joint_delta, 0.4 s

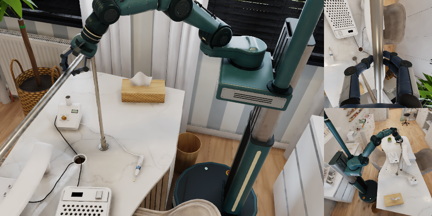R joints -9 -32 45 49 -8 53 39, 631 355 1316, 49 26 -83, 86 0 51, 15, tips 0 -15 122, 10 15 123, -10 14 123. Torso joints 926. Camera 219 1043 1862, 12 -73 -67, -98 -21 6

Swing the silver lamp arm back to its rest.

R496504500496500506501504t500497500i500502500m500502500
